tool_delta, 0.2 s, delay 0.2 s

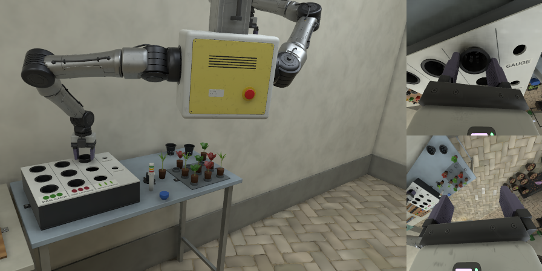R 214 52 1690, 0 100 0, 98 0 20, 94. L -482 582 1299, 0 100 2, 99 0 12, 55. Base. Camera 706, 2 33 94, 100 -7 0

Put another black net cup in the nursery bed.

R500500500 L500500511500500500517 B500500500
